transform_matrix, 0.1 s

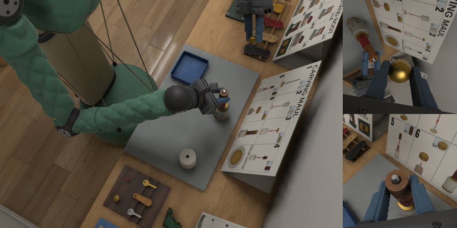R 690 -70 190, 49 61 -63, 78 -63 0, 31. L 716 79 350, 37 -60 -71, 75 -25 61, 31. Camera 808 -527 1213, -23 29 -93, 89 45 -8
right matrix: 0.396 0.777 0.490 0.690 0.485 -0.630 0.606 -0.070 0.780 -0.002 -0.626 0.190; gripper: 0.031
left matrix: 0.543 0.754 0.370 0.716 0.758 -0.248 -0.604 0.079 -0.363 0.608 -0.706 0.350; gripper: 0.031

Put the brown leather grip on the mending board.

right matrix: 0.396 0.777 0.490 0.690 0.486 -0.630 0.606 -0.070 0.779 -0.002 -0.627 0.196; gripper: 0.000
left matrix: 0.543 0.754 0.371 0.716 0.757 -0.248 -0.604 0.079 -0.363 0.608 -0.706 0.351; gripper: 0.000
